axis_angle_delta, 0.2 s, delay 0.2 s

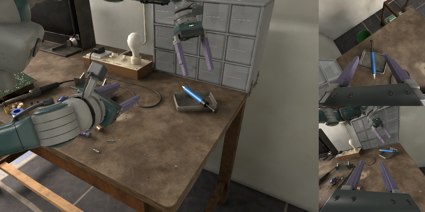R 304 161 903, -19 95 -26, 93 8 -36, 47. L 372 428 879, 44 -26 -86, -52 -86 -1, 80. Camera 648 -237 1189, -45 72 -53, 85 52 -1

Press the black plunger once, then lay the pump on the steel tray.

right position: 0.0 0.0 0.0; gripper: 8.0
left position: 0.1 -0.1 0.7; rotation: -0.78 -0.18 -0.61 0.3
